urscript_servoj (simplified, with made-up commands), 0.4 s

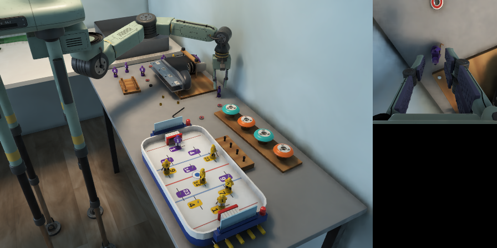R joints -35 99 95 81 -100 -87 -109, 814 -55 831, 0 0 -100, -89 45 0, 34. Torso joints 621. Base. Camera 52 -1257 1608, 35 73 -59, 90 -43 0
servoj([-0.6175, 1.7264, 1.6540, 1.4224, -1.7381, -1.5100, -1.8998])
rq_move(182)
set_torso([0.621])
set_base([0.000, 0.000, 0.0000])

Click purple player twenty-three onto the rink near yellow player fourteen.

servoj([-0.6169, 1.7196, 1.6827, 1.4275, -1.7352, -1.4790, -1.9011])
set_base([0.000, 0.000, -0.0001])
